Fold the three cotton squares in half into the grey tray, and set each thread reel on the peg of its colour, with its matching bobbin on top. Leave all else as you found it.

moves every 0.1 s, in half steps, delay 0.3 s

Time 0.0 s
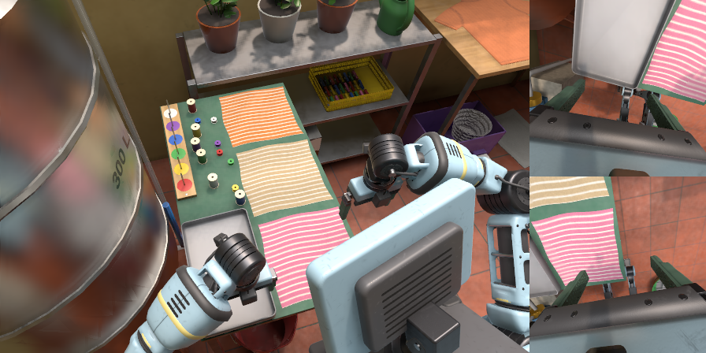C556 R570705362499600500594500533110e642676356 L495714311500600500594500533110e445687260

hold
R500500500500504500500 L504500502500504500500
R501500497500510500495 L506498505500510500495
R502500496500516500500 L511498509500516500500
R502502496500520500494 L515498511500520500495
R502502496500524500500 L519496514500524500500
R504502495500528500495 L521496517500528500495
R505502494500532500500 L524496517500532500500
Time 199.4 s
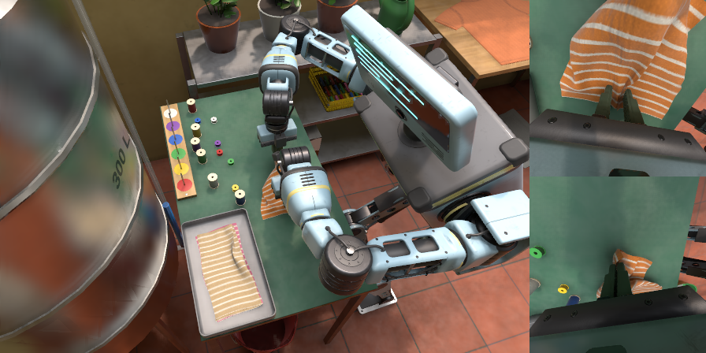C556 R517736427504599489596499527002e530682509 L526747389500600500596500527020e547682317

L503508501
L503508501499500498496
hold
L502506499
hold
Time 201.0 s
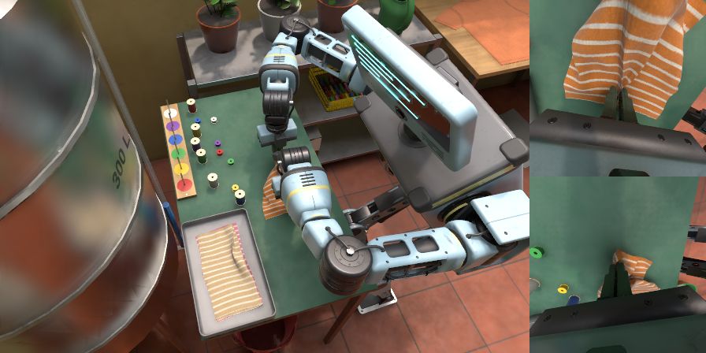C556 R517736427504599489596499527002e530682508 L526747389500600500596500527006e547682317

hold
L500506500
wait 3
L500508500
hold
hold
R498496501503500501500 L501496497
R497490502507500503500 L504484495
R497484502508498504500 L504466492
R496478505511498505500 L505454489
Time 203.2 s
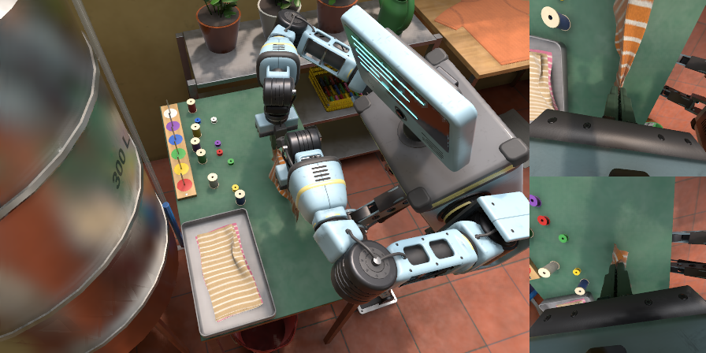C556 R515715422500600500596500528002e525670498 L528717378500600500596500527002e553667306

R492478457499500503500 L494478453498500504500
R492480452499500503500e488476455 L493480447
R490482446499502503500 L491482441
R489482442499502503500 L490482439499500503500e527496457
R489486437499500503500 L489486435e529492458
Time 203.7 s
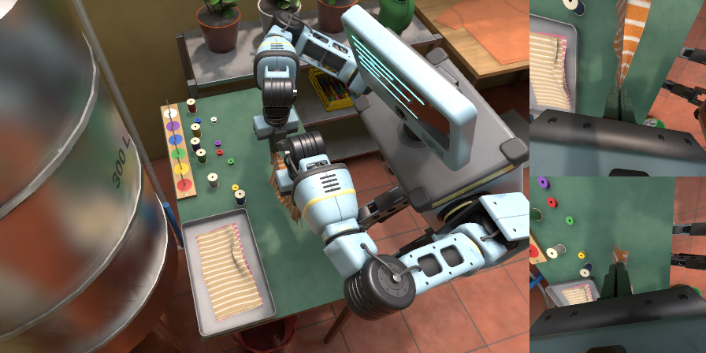C556 R514708411498600499596502528002e521664486 L527710366498600500596502527002e558664297

R489490435499500503500 L488490433497500502500
R490494436499500503500 L486492434
R490496444499500503500 L486494441499500503500
R491498455 L490498454
R493500466 L493500466
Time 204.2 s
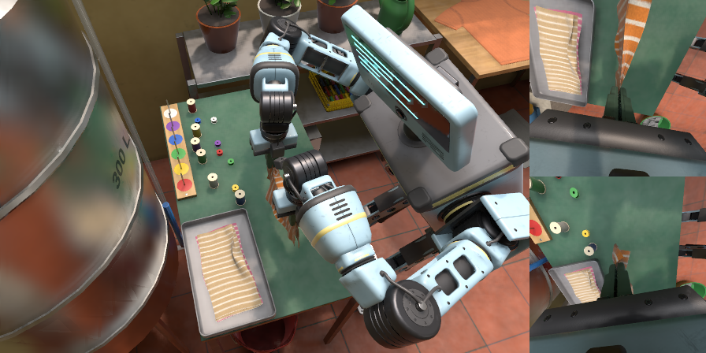C556 R511704394496600499596504528002e518660470 L524706349497600499596503527002e566664286

R495500482 L496500481
hold
hold
hold
R500502500
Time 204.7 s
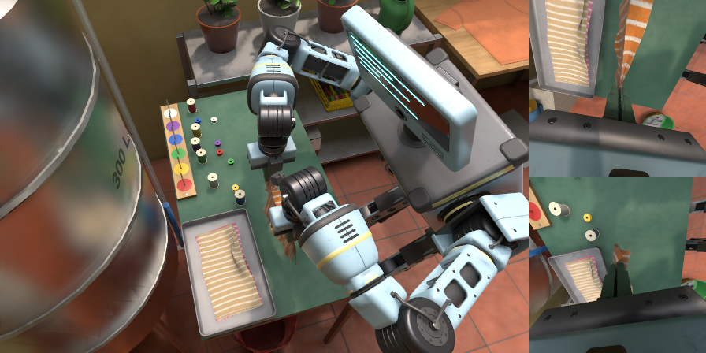C556 R510703386496600499596504528002e517660462 L522706341496600499596504527002e569666281

hold
hold
hold
hold
L499500498
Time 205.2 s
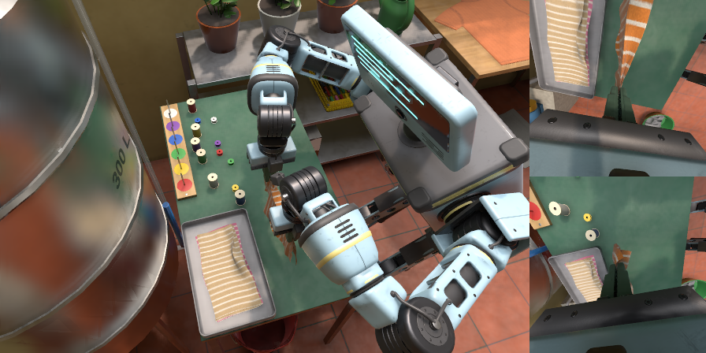C556 R510703386496600499596505528002e517660462 L522706341496600499596504527002e569666281

R495500493499500503500 L494498492498500501500
R487500485 L489498484498500504500
R480500475499500503500 L482500474
R477500470499500506500 L477500470499500503500
R472502463499500506500 L471498464499498506500
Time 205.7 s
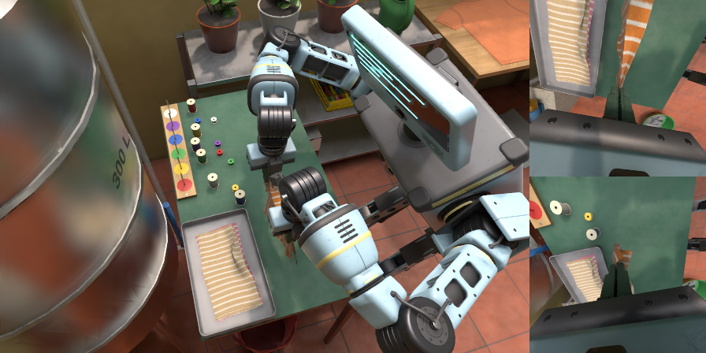C556 R508703384494600498596506528002e517660460 L521705339495600498596506527002e569666281

R468502461499500506500 L467498462497498507500e509498492
R464502462497500507500 L465500463497500507500e507500493
R462502463497500507500 L462498466497500507500e504504495
R462504466497500507500 L460498467497500507500e500500500
R462504466497500507500 L460498467497500507500
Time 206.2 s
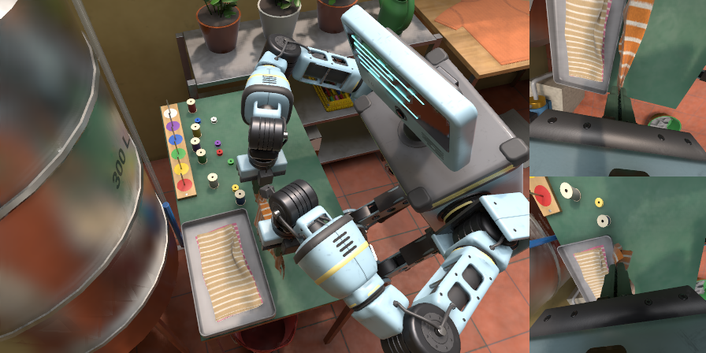C556 R500704374490599497596511527002e517660451 L513705330490599497596510527002e571667279

R460504469497500507500 L461498471498500508500
R461504471498500508500 L459500475498500508500
R459504475 L455500477497500507500
R456504479497500507500 L456500479497500507500
R453504481497500509500 L454500483498500508500
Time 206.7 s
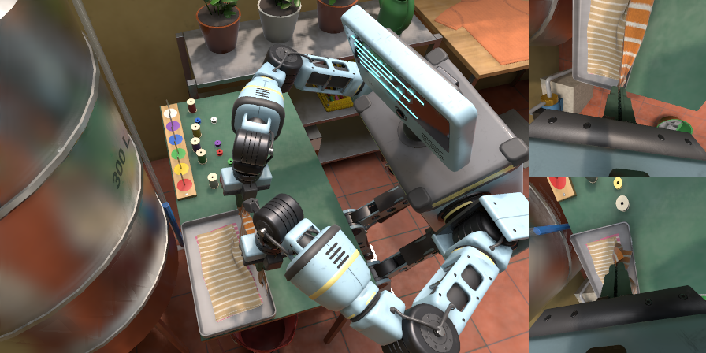C556 R489705365484599495595517527002e517662441 L502705321484599495595517527002e570668279

R452506482497500509500 L453500484498500508500
R450508483497500509500 L450502483497500509500
R448510485498498511500 L448508485496500512500e486502515
R449512486498500511500 L448512487496500512500e490500514
R454516486498500511500 L450512488498500511500
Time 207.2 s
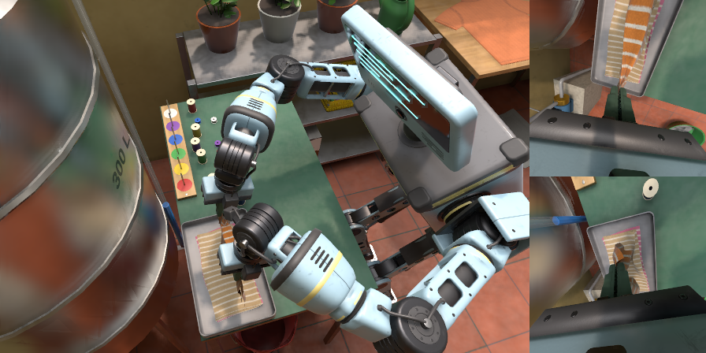C556 R477706360477597493593524527002e518665434 L489705316478597493593523527002e566669283

R458520488496500512500 L457514491498500511500
R463520489495500511500 L463518492496500512500
R471526493497500509500 L473524492498500511500
R478530493498500508500 L478526493498500508500
R485526496497500507500 L484526494497500507500
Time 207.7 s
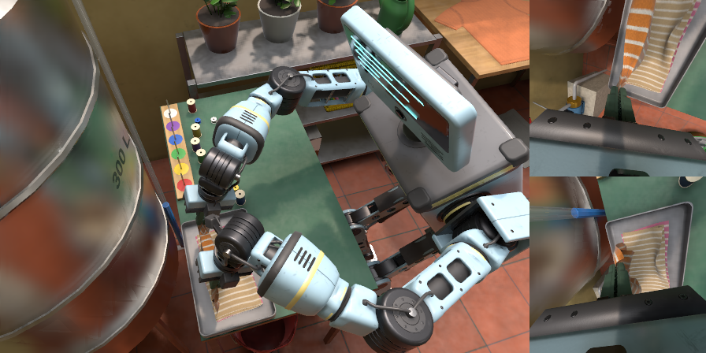C556 R464711357467594490590534526002e519669428 L477709312468594490590534526002e563671286

R491520497497500507500 L489520498499500506500
R494512499 L496510501
hold
hold
hold
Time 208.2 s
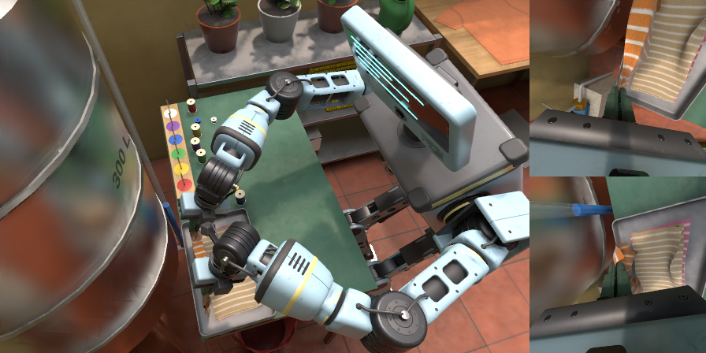C556 R460717355462592489588540525002e518672428 L473715311463592489588539525002e562674286

hold
L500500500498500501500
hold
hold
hold
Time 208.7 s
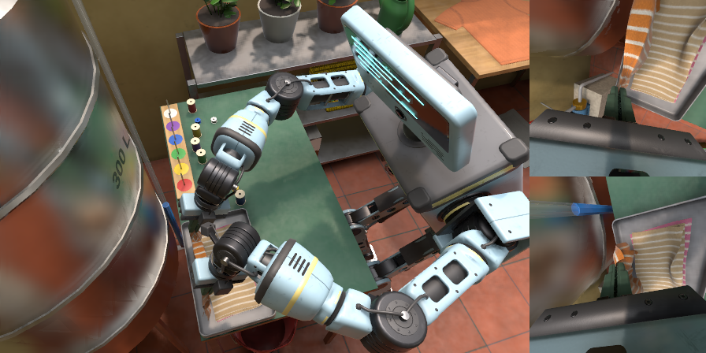C556 R460717355462592489588540525002e518672428 L473715311462592489588539525002e562674286

hold
R503504501 L502504499
R504508502 L503508501
R504512502498500501500 L506512501499500503500
R506512501499500503500 L506516501
R508514502499500503500 L508518502499500503500
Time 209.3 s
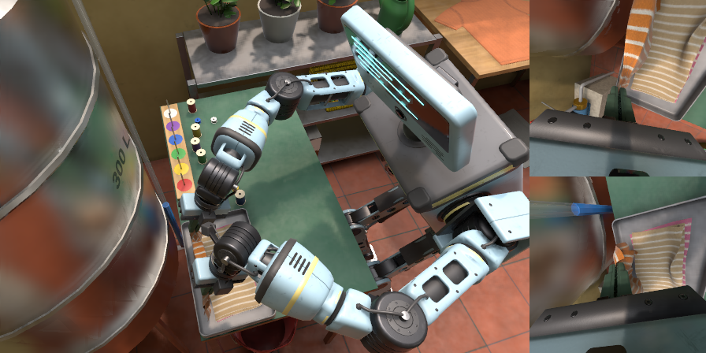C556 R461718355462592489588540525002e518672429 L473715311462592489588540525002e563675285

R511518502499500503500 L509518503501500504500
R512518504498500504500e494498516 L512520504499500506500
R512516504e496496515 L512522504499500506500
R512516504498498504500 L513520505
R515516504 L515518504498500504500
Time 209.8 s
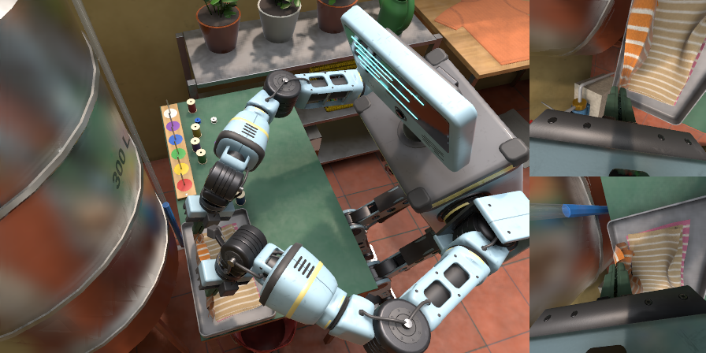C556 R463722356459591488587542525002e517673433 L475720312459590488587543525002e565677282

R515516504499500503500 L515518504498500504500
R515514504499500506500 L517516503499500506500
R516514506499500506500 L519516504
R516512506498500504500 L519516506498500504500e513502487
R518514505498500504500 L518516505499500506500e512500489
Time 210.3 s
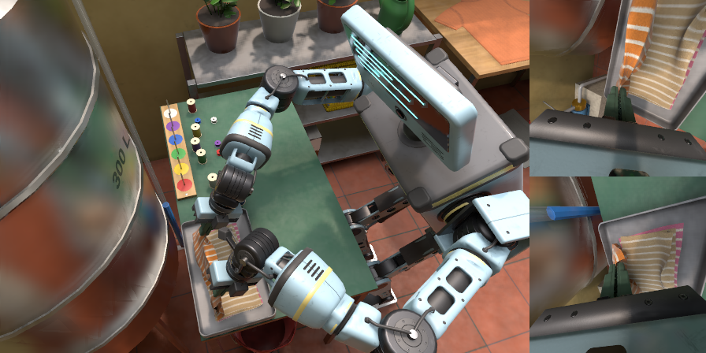C556 R467726357456589487585546525002e515673437 L479725313455589487585547524002e568680278

R518514505499500506500 L519516504499500506500
R517510503 L518512505
R519518506499500503500 L521522505499500503500
R516512506 L518514505498500504500
R518512505499500503500 L519514506498500504500
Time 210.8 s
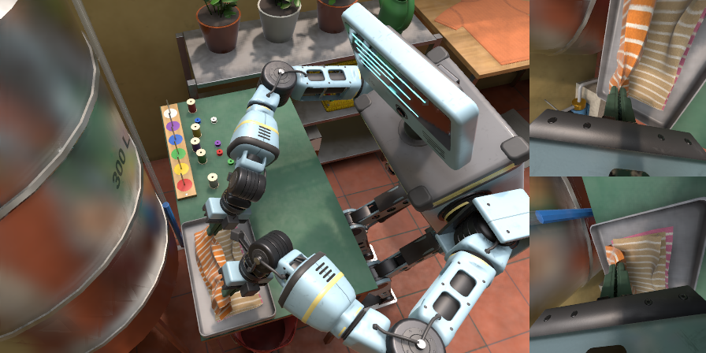C556 R471730358452586486583550524002e515672440 L485729315451586486583551524002e571681275

R518512505499500503500 L519514506
R518512505499500503500 L521516505499500503500
R518512505499500503500 L519516504499500503500
R519512506499500503500 L518516505499500503500
R516510506499500503500 L518514505499500503500
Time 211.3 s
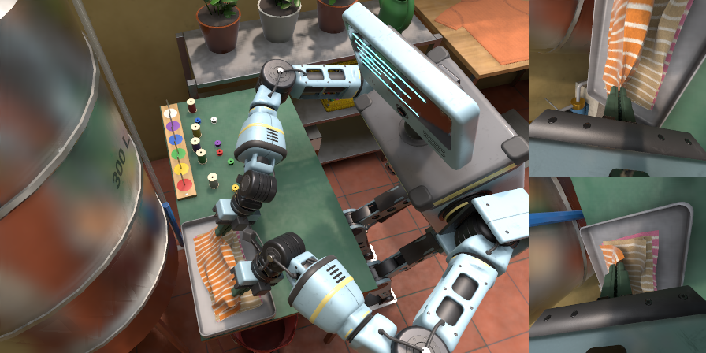C556 R476733360449585485582553524002e514673443 L490734316449585485581553523002e574683272

R516510506499500503500 L518512505499500503500
R515508504499500503500 L515512504499500503500
R512508504 L514510503
R509506503 L511508502
R507504503 L508506502498500501500
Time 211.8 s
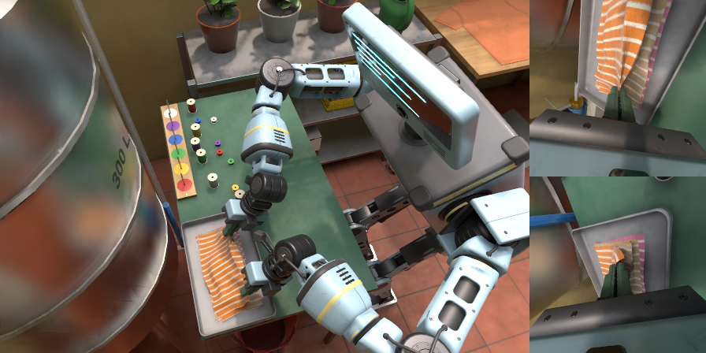C556 R481736361447583484580555523002e514673444 L495738318446583485580556523002e576685270

R504502499498500501500
hold
R500500500
hold
hold
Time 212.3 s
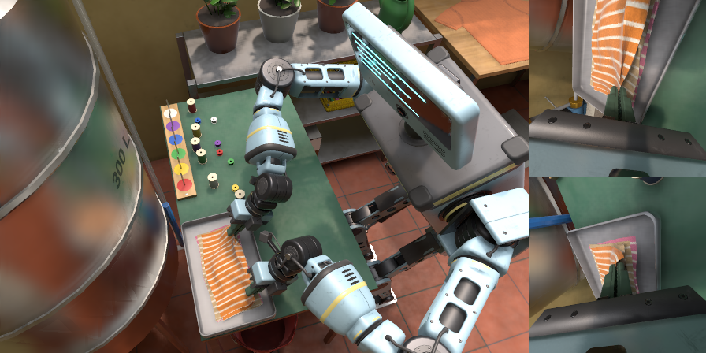C556 R483737362446583484579556523002e514674445 L497739318446582484579557522002e577686270

R500502500 L501500502
R501502502501500502500 L502500503
R501504502 L502502503
R502504499500502500506 L502502503503498501510
R502502499 L503500501503498501506
R503500501500500500507 L503498501500500500504
hold
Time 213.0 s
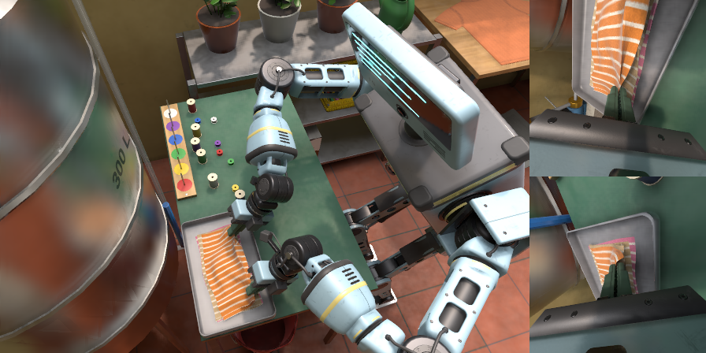C556 R483738362446582484579557523002e514674445 L497739319446582484579557523002e577686270

R501498502501500502506 L501500502500500500506
L502500499
R503498501 L504498499
R507498503 L506496501
R509494503500500500504 L509494503500500500504
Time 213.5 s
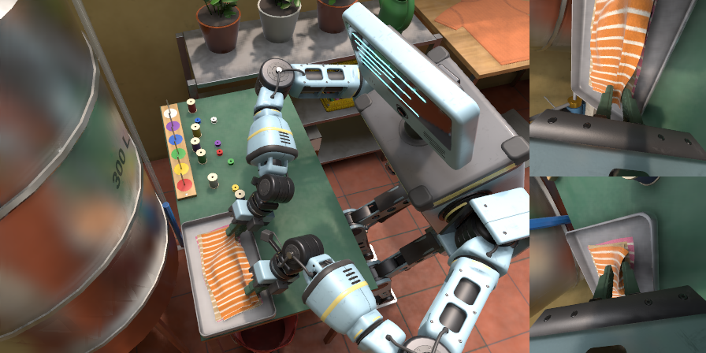C556 R483738362445582485579557523018e514674444 L498739319446583484579557523018e577686269

R509492503 L511494505
R511492502 L512492504
R514488503501500497500 L514486503499500498500
R518480505501500494500 L517480503501500497500
R519476506 L518478505502500496500
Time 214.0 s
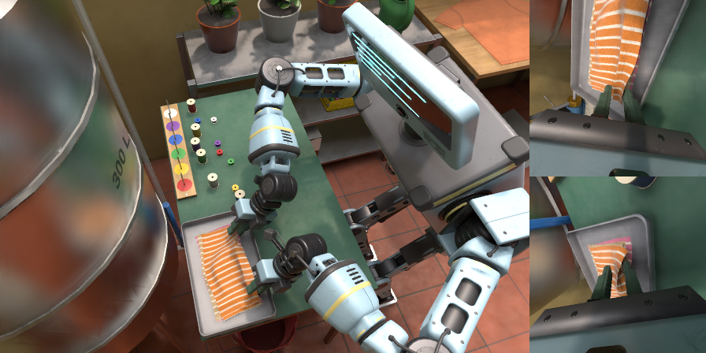C556 R485736363445582485579557523022e514672445 L500738320446582484579557524022e578686269

R518478505502500496503 L518478505501500494503
R518478505501500494500 L518478505
R516476506501500494505 L519478506501500494505
R520472511504500488500 L518472509504500488500
R523466516505500482505 L516466513505500482505
